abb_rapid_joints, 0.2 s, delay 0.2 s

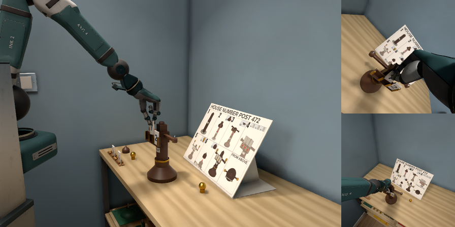R joints 56 6 132 2 -7, 330 -376 1058, -2 -10 -100, 64 -77 6, 0, tips 16 39 125, 17 54 125, 7 45 63. Torso joints 679. Base. Camera -612 -610 1278, 97 16 -19, 17 -99 0
MoveAbsJ [55.7,5.8,131.9,1.6,-6.7], vmax, fine, tool0;
g_MoveTo 0.0;
Set_thumb [16.0,38.6,124.6];
Set_index [16.7,53.9,125.5];
Set_middle [6.7,45.1,62.8];
Set_torso [678.8];
Set_base [0.0,0.0,0.0];

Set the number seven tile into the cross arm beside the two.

MoveAbsJ [55.7,6.3,132.2,0.8,-6.7], vmax, fine, tool0;
Set_thumb [17.2,46.8,122.2];
Set_index [18.2,45.4,122.8];
Set_middle [6.7,45.2,62.8];
